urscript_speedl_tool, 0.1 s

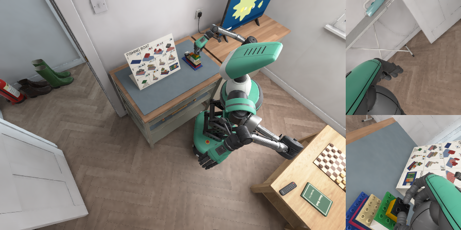R 248 917 1084, -17 98 3, -76 -12 -63, 7, tips 17 31 107, 18 63 108, 6 45 63, -10 42 56, -22 41 51. L 223 789 183, 0 100 -1, 86 0 51, 96, tips 15 12 123, 21 -106 124, 4 -106 125, -13 -107 122, -28 -104 102. Base. Camera 1054, 4 88 46, 100 -4 0

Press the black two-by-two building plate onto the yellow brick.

speedl(in_tool([-0.003, 0.002, 0.015, 0.00, 0.00, 0.00]), a=5) # right
rq_move(255) # right
set_thumb([0.000, 0.000, 0.000]) # right
set_index([0.000, 0.000, 0.000]) # right
set_middle([0.000, 0.000, 0.000]) # right
set_ring([0.000, 0.000, 0.000]) # right
set_little([0.000, 0.000, 0.000]) # right
speedl(in_tool([0.000, 0.000, 0.000, 0.00, 0.00, 0.00]), a=5) # left
rq_move(0) # left
set_thumb([0.000, 0.000, 0.000]) # left
set_index([0.000, 0.000, 0.000]) # left
set_middle([0.000, 0.000, 0.000]) # left
set_ring([0.000, 0.000, 0.000]) # left
set_little([0.000, 0.000, 0.000]) # left
set_base([0.000, 0.000, 0.00])
